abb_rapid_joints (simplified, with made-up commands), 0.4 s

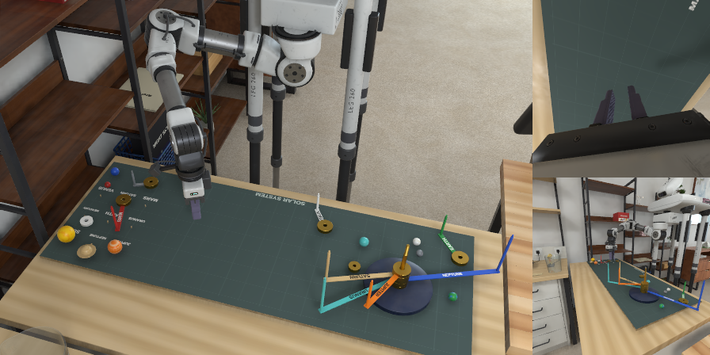R joints 77 107 -100 117 -78 73 98, 653 -145 104, 1 1 -100, -88 -48 -1, 24. Torso joints 641. Base. Camera 1542 305 1086, -72 -21 -66, -29 96 0
MoveAbsJ [76.8,107.3,-100.0,116.9,-78.2,72.8,98.3], v10, fine, tool0;
g_MoveTo 24.2;
Set_torso [640.6];
Set_base [0.0,0.0,0.0];

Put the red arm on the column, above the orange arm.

MoveAbsJ [83.0,107.5,-104.2,111.4,-78.1,70.2,121.4], v300, fine, tool0;
Set_base [0.0,0.1,0.0];
